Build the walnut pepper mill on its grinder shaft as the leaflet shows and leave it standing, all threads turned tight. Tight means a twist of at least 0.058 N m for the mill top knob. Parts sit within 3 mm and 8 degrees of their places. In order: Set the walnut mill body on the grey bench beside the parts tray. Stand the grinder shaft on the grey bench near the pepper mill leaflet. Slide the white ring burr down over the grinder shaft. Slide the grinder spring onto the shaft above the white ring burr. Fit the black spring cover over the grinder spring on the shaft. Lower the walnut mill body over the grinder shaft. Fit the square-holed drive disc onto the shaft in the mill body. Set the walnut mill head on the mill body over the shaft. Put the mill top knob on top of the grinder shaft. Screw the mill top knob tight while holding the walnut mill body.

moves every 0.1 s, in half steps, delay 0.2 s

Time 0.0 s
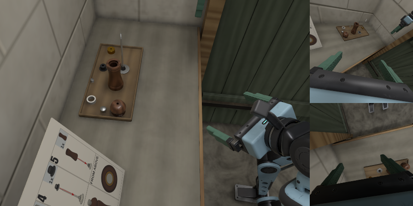C553 R543634448500600500490500400110e610549471 L545626333459557571574475562110e591652248

hold
B501502500
B505506500
B510513500
B514519499
B518525499
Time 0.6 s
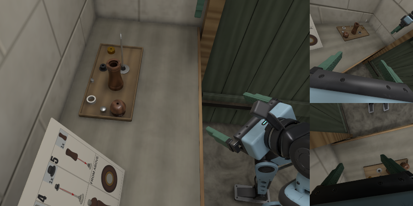C553 R541634446500600500490500400110e608549469 L543626331459557571574475562110e589652246

B521529499
B524532499
B525534499
B525535499
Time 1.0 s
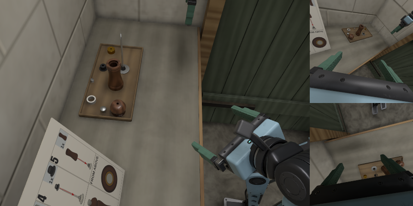C553 R531634435500600500490500400110e598549458 L533626320460557572575475562110e579652235

B525534499
B523532499
B521529499
B518524500
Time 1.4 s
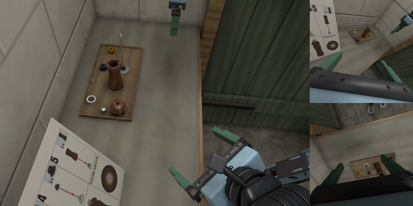C553 R519634421500600500490500401110e586549444 L520626306460557572575475562110e566652221

B514519500
B510513500
B505507499
hold
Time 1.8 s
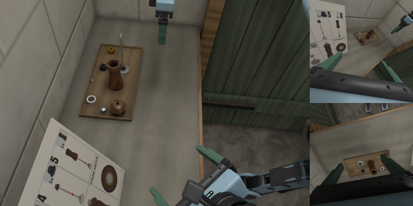C553 R511634413501600500490500401110e579549436 L512626298460557572575475561110e558652213

hold
hold
hold
hold
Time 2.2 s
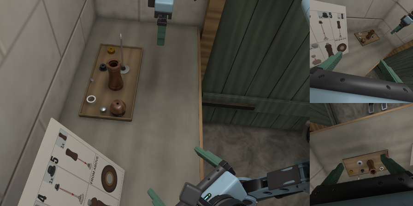C553 R512634413500600500490500401110e579549435 L513626298460557572575475561110e558652213

hold
hold
E498501
E481509
E452522
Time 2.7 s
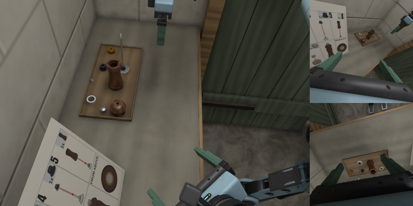C553 R511634413500600500490500401110e579549435 L512626298460557572575475561110e558652213

E421536
E401545
E399546
E418537
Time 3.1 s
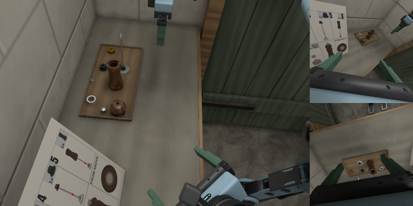C553 R511634413500600500490500401110e579549435 L512626298460557572575475561110e558652213

hold
hold
hold
hold
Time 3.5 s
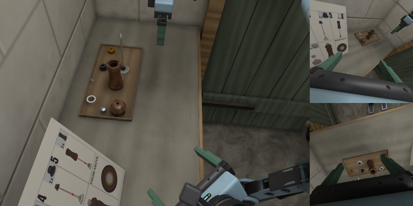C553 R511634413500600500490500401110e579549435 L512626298460557572575475561110e558652213

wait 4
R498500501
R494498502501496504500
R490498503501494507500
R487496503500492510500
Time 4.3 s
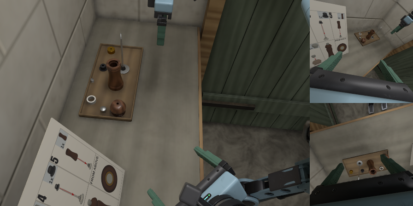C553 R511634413500600500490500401110e579549435 L512626298460557572575475561110e558652213

R480494503501490514500
R475490504502486519500
R471486505502482522500
R465482504503480526500
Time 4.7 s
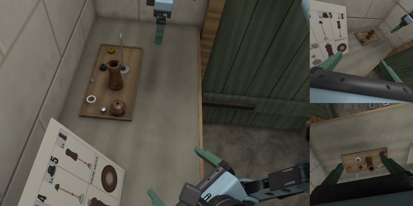C553 R507633414491600501497500400110e581550437 L512626298460557572575475561110e558652213

R461480505503478530500
R457474503506474533500
R456466502507472535500e526520520
R453456499508470539500
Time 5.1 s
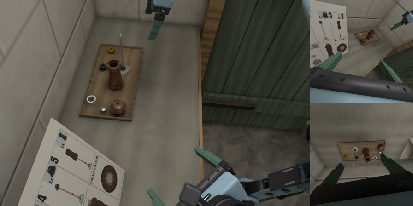C553 R499629415471596500513504401110e585552440 L512626298460557572575475561110e558652213

R455450497511468543500
R455440495513466546500
R457430491515464549500
R462422487518464552500
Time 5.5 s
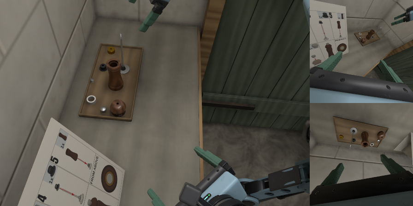C553 R489619415444583496533518407110e591556444 L512626298460557572575475561110e558652213

R469416486520464555500
R479416486523466556500
R489418489526470553500
R497428492527474550500
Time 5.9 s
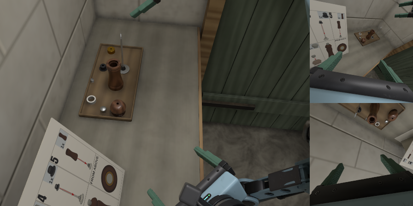C553 R481601412418556486544546423110e599562448 L512626298460557572575475561110e558652213

R503442498526478546500
R507458505525482539500
R509472508526486533500
R510482510525488531500e525534509
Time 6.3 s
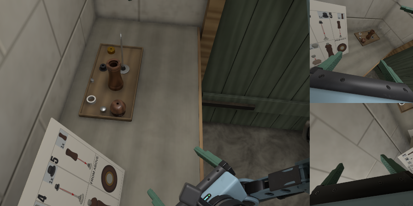C553 R481587410406527478535574443110e605570451 L512626298460557572575475561110e558652213

R513488510523488530500e523534507
R518488506525488529500e525536506
R522490503527488527500e524538504
R523490497527486527500
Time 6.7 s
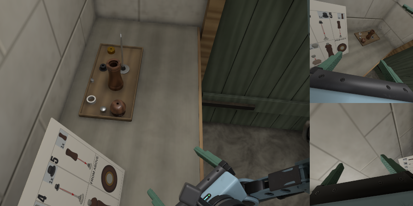C553 R484583412404509472520590462110e610578452 L512626298460557572575475561110e558652213

R525494493529484528500
R529502488531482527500
R529508482531482524500
R530518479533482520500e516544495
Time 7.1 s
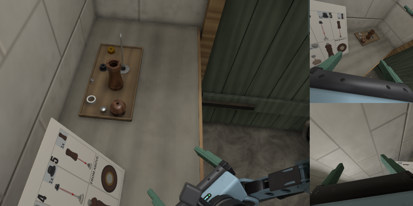C553 R489581411407497462503599484110e614587453 L512626298460557572575475561110e558652213

R530526479535482518500e512552496
R529536475536482517500e512550496
R527544476537482514500e511546494
R524552476537484512500e508544494
